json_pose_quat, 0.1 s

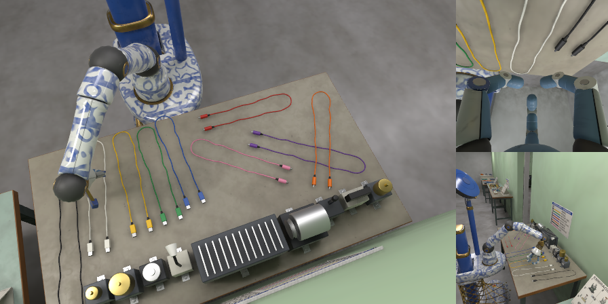R 399 -286 112, -53 -12 -84, -22 -94 27, 30, tips 0 -23 133, 20 11 133, -20 11 133. Base. Camera 873 13 1086, -37 15 -92, 33 94 2
{"arm": {"position": [0.399, -0.286, 0.112], "rotation": [0.102, 0.948, -0.146, -0.265], "gripper": 0.030, "thumb": [0.000, -0.023, 0.133], "index": [0.020, 0.011, 0.133], "middle": [-0.020, 0.011, 0.133]}, "base": [0.000, 0.000, 0.000]}

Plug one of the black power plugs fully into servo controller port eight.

{"arm": {"position": [0.398, -0.286, 0.112], "rotation": [0.103, 0.948, -0.146, -0.264], "middle": [-0.020, 0.012, 0.133]}, "base": [0.004, -0.031, 0.003]}
